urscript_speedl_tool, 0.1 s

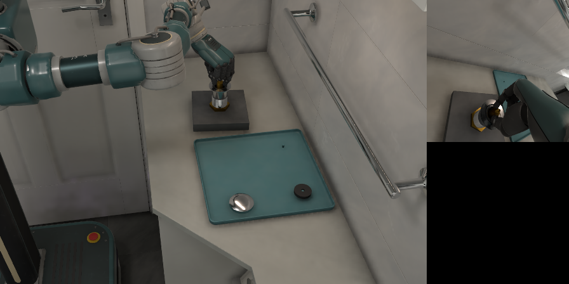R 27 762 1088, 4 100 -2, 89 -4 -46, 4, tips 11 33 123, 18 60 125, 7 45 62, -10 43 56, -22 42 51. Base. Camera 879, 1 67 74, 100 -1 0

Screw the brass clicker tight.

speedl(in_tool([0.000, 0.000, 0.000, 0.01, -0.01, 0.23]), a=5)
rq_move(255)
set_thumb([0.000, 0.000, 0.000])
set_index([0.000, 0.000, 0.000])
set_middle([0.000, 0.000, 0.000])
set_ring([0.000, 0.000, 0.000])
set_little([0.000, 0.000, 0.000])
set_base([0.000, 0.000, 0.00])
